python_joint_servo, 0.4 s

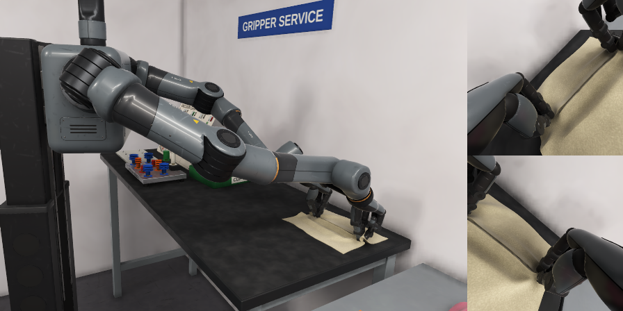R joints 54 26 -48 48 59 -42 -1, 761 -164 20, 1 3 -100, 91 42 2, 0, tips 16 36 122, 24 48 124, 6 49 121, -14 43 56. L joints 76 21 -103 64 46 -50 95, 704 2 17, 2 0 -100, -99 -13 -2, 0, tips 14 -41 120, 23 -45 123, 6 -48 121, -14 -43 57. Torso joints 723. Base. Camera 224 -979 452, 19 95 -24, 98 -19 4
right.servo_j([0.945, 0.459, -0.840, 0.839, 1.031, -0.737, -0.015])
right.gripper.move(0.000)
right.move_thumb(0.016, 0.036, 0.122)
right.move_index(0.024, 0.048, 0.124)
right.move_middle(0.006, 0.049, 0.121)
right.move_ring(-0.014, 0.043, 0.056)
left.servo_j([1.335, 0.371, -1.800, 1.115, 0.799, -0.865, 1.662])
left.gripper.move(0.000)
left.move_thumb(0.014, -0.041, 0.120)
left.move_index(0.023, -0.045, 0.123)
left.move_middle(0.006, -0.048, 0.121)
left.move_ring(-0.014, -0.043, 0.057)
torso.move(0.723)
base.move(0.000, 0.000, 0.000)

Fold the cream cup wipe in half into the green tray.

right.servo_j([0.940, 0.476, -0.835, 0.870, 1.020, -0.753, 0.003])
right.move_thumb(0.021, 0.063, 0.109)
right.move_index(0.023, 0.030, 0.116)
right.move_middle(0.006, 0.041, 0.116)
right.move_ring(-0.013, 0.043, 0.056)
left.servo_j([1.345, 0.386, -1.791, 1.140, 0.803, -0.880, 1.659])
left.move_thumb(0.020, -0.063, 0.110)
left.move_index(0.023, -0.030, 0.116)
left.move_middle(0.006, -0.039, 0.116)
left.move_ring(-0.013, -0.043, 0.057)
